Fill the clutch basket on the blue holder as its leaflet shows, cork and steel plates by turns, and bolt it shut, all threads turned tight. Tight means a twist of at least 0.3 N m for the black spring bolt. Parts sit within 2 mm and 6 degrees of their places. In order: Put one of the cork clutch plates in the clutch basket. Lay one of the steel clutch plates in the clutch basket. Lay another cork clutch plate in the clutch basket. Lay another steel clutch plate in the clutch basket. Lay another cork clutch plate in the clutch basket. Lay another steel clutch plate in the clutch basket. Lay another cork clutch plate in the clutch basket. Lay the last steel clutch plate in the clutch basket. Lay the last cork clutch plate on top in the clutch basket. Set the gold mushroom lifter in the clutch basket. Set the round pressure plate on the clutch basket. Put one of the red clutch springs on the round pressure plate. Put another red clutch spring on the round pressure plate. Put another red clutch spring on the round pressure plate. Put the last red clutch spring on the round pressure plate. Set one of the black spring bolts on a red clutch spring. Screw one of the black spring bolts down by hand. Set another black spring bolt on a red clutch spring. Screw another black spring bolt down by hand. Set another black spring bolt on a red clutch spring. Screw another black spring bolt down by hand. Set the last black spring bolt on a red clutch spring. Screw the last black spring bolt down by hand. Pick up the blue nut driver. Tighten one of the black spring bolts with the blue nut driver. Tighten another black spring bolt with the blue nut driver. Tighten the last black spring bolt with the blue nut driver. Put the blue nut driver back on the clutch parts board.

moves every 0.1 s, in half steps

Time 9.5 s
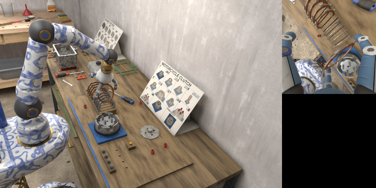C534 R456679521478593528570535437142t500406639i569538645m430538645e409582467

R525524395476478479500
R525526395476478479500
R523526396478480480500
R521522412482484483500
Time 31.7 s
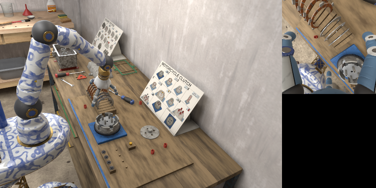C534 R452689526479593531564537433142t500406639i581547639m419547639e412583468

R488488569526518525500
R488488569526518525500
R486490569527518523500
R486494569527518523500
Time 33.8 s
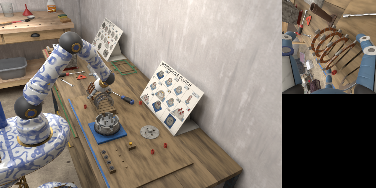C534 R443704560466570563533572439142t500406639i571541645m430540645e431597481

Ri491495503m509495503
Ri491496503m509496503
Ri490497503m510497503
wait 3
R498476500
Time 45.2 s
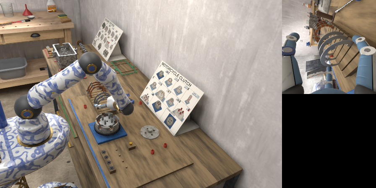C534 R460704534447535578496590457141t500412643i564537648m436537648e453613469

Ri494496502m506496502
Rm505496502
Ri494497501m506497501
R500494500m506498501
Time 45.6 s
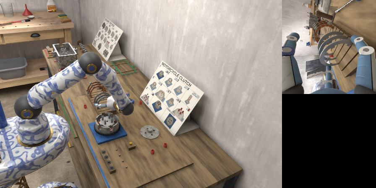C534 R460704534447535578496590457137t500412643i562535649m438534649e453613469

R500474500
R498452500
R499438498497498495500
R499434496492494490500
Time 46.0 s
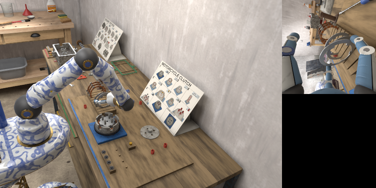C534 R460696534448536577497590456137t500412643i562534649m439534649e449607468

R501440494486490482500
R500450492480486474500
R501458490478484472500
R499462487478484472500
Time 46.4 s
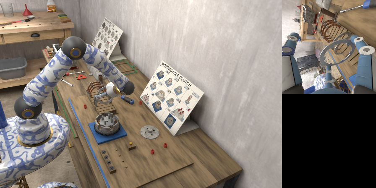C534 R460686532448552568513584447137t500412643i562534649m439534649e437596468

R500468484478484472500
R499474479476484471500
R498484475476484471500
R498492468479486470500
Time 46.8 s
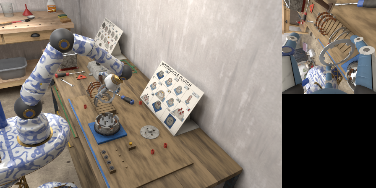C534 R460681527455574550539567436137t500412643i562534649m439534649e426589468

R497500464478486472500
R496504460476484471500
R496508458476484471500
R496510458477484469500
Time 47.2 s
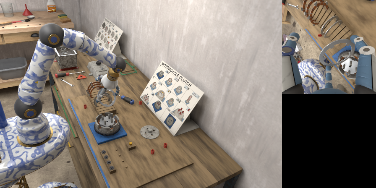C534 R459682518468589533558546433137t500412643i562534649m439534649e417584467

R496512458477484469500
R496512458476484471500
R497512456476486471500
R499514454478486472500
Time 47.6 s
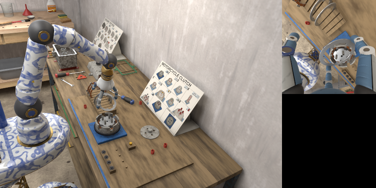C534 R459685508486598514573520434137t500412643i562534649m439534649e408581464

R499516454478484472500
R499518454476484471500
R499530456476486471500
R497544462476486471500
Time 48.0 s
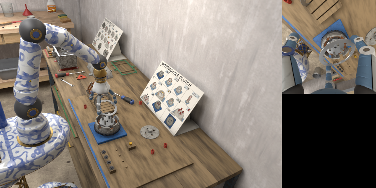C534 R460690498505600498581494442137t500412643i562534649m439534649e402579462

R498554475481488477500
R500554485486490482500
R500536492
hold
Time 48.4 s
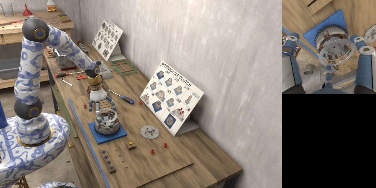C534 R460700494519598488583478449136t500412643i562534649m439534649e404580466

hold
R500500500
R500502500
R500508500
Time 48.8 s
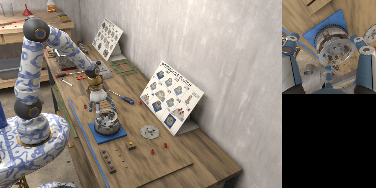C534 R460701493519598488583478449136t500412643i562534649m439534649e404580466

R500516500498500500500
R500522500
R500522500498500501500
R500518500
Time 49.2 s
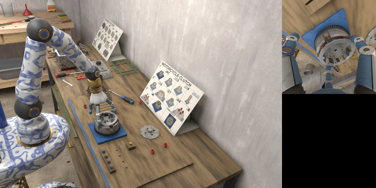C534 R460705493518597487583478449136t500412643i562534649m439534649e406582469

R500516500
R500516500
R502514499500498498500
R502512499
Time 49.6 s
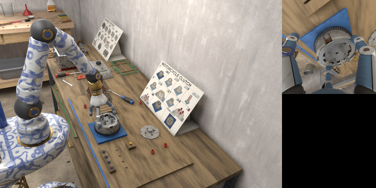C534 R460708493519597487583477450136t500412643i562534649m438533649e408583472

R502512499m504500501
R500514500m504501501
R500514500
hold
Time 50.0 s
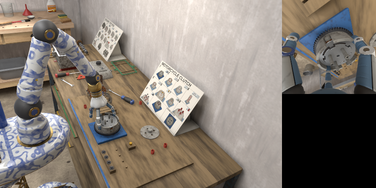C534 R460711493519597487583477450136t500412643i561533649m438532649e410584474

Ri496499501m505501501
R500500500
hold
Ri497499501m504501501
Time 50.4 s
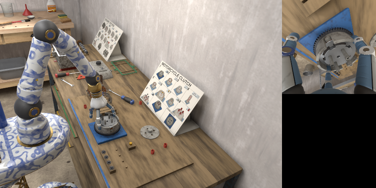C534 R460711493519597487583477450136t500412643i561533649m438533649e410584474

Ri499500500m501500500
Ri501500500m499500500
Rt500498500i501501500m499501500
Rt500497499i502501500m498502500
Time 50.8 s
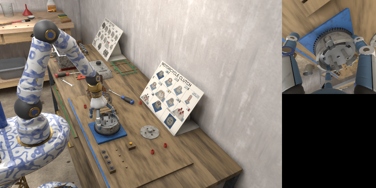C534 R460711493519597487583477450137t500412643i562534649m437532649e410584474

Rt500497499i502502500m498502500
Rt500496498i507505498m493505498
Rt500494496i513509494m485512492
Rt500495496i517512490m480516487
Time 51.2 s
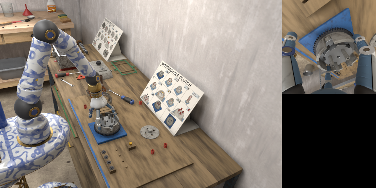C534 R460711493519597487583477450142t500407641i569538647m431536648e410584474

Rt500498498m481517486
Rt500501500i508505495m492507494
Ri503502498m500501499
Rm503497502
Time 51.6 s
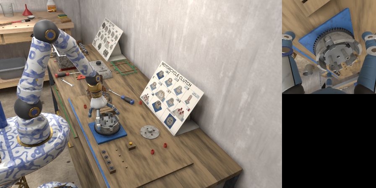C534 R460711493519597487583477450142t500405639i581547639m416549637e410584474

Rt500501500m503498502
hold
hold
R500496500
R500488500
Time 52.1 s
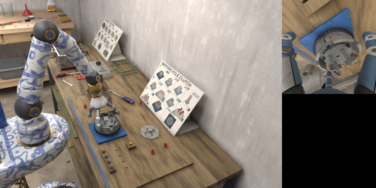C534 R460711493519597487583477450142t500406639i582547639m419547639e410584474

R500478498
R500470498
R500468500
R500480500
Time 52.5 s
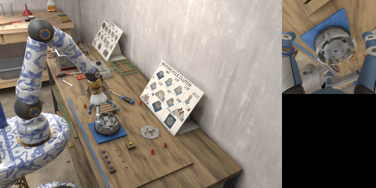C534 R460705493519597487583477450142t500406639i582547639m419547639e407582470

hold
hold
hold
R500496502
R500490502
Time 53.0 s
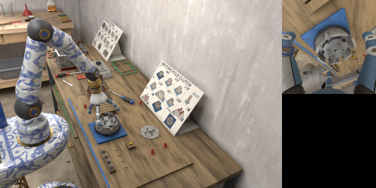C534 R460705493519597487583477450142t500406639i582547639m419547639e406582469

R498472508501500502500
R493458519503502503500
R488458540510508511500
R484466562518512519500
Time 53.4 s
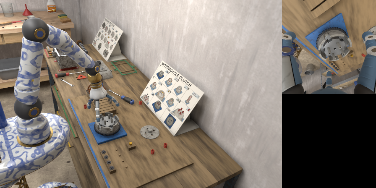C534 R458698498515598490583482447142t500406639i582547639m419547639e403580466

R483474574525514523500
R481480574526516525500
R482484572526516525500
R484486570526516525500
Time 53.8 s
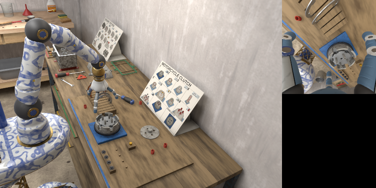C534 R454693514498600507578506437142t500406639i582547639m419547639e406581467

R484486570526516525500
R484486570526518525500
R484486570526518525500
R484486568527516523500
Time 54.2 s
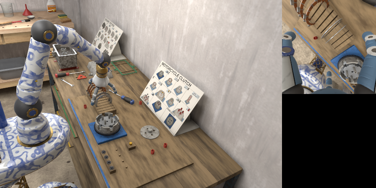C534 R451690527485596524568527432142t500406639i582547639m419547639e410583469

R485486566527516523500
R487488567527516523500
R487488567526516525500
R485490564526518525500
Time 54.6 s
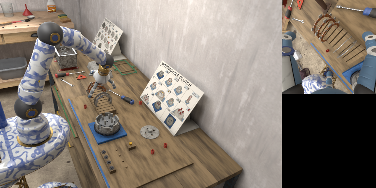C534 R447686544472585545551553432142t500406639i582547639m419547639e416585472

R485496564526518525500
R485508564525516523500
R486540554519512515500
R486568540511506507500
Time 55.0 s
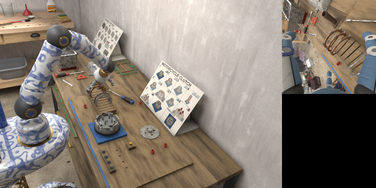C534 R444686556466572560536569437142t500406639i582547639m419547639e423589475

R486576529505502503500
R487568526
R486550523
R487532519
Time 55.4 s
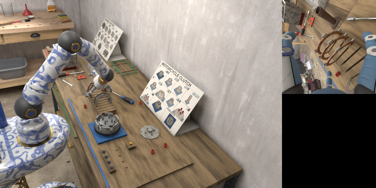C534 R441702564465569563533572439142t500406639i582547639m419547639e431597481

R491516512
hold
hold
hold
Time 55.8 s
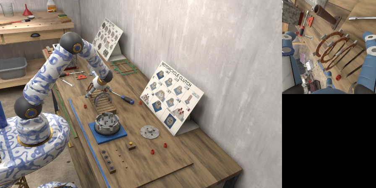C534 R440704565466569563533572439142t500406639i582547639m419547639e432598483

Ri497499503m503498503
Ri492495505m508495505
hold
Ri492495504m508495504
Ri491495504m508495504
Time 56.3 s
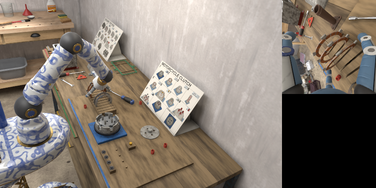C534 R440704565466569563533572439142t500406639i574542644m426543644e432598483

Ri491495504m509495504
Ri491495503m509495503
Ri491496503m509495503
Ri491497503m509496503
hold
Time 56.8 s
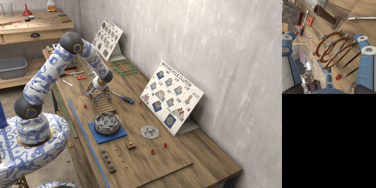C534 R440704565466570563533572439142t500406639i570538646m430539646e432598483

Rm508498503
hold
R500496500
R500476500
R500450500
R500428500499498498500
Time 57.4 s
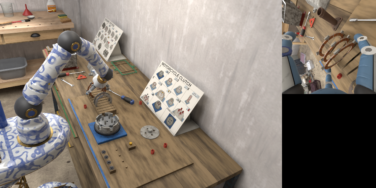C534 R440699565466569563533572439142t500406639i569538647m430539646e429595481

R499414498495496495500
R500404492490492491500
R503404482485486486500
R513432456480482482500
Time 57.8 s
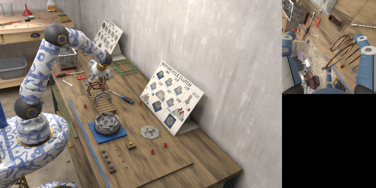C534 R440682564467574558539567437142t500406639i569538647m430538646e417587476

R522466429478480480500
R531494411476478479500
R531508403476476479500
R532514399476478479500
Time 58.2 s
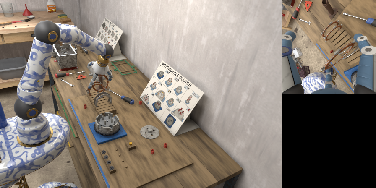C534 R446677546472588539560548436142t500406639i569538647m430538646e412584471

R533516397478480480500
R533518395480482482500
R533520395481484485500
R531520394481484485500
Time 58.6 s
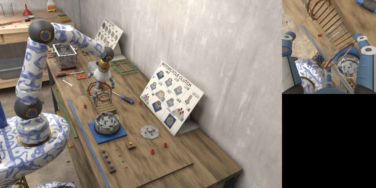C534 R453680523480595523573531439142t500406639i569538647m430538646e408581466

R531520394481484485500
R532520393481484485500
R533520395483486485500
R527518412485488488500
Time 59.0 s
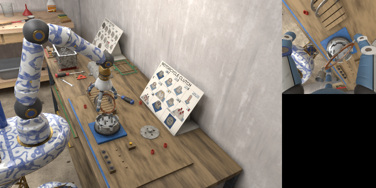C534 R458684504487598512581517444142t500406639i569538647m430538646e406580461

R519514435488490491500
R502516468493494494500
R489520495497498495500
R481522510499498498500
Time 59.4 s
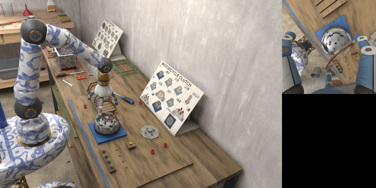C534 R460688493493600505585508448142t500406639i569538647m430538646e404579460

R481522511500498502500
R482522512504500509500
R483522510509500515500
R486524507512500518500
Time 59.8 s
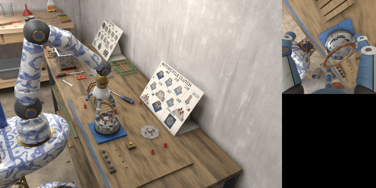C534 R457693495488599507585514448142t500406639i569538647m430538646e407580461

R491526504512500518500
R495524503510500517500
R500522502507500512500
R500516500495500495500
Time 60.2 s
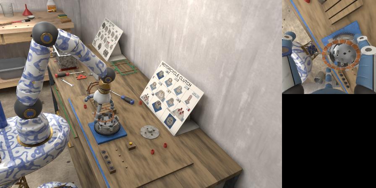C534 R455698496477596514582527450142t500406639i569538647m430538646e414583463

R502512499486500476500
R509510496480500466500
R517510492482500466500
R516512494489500479500
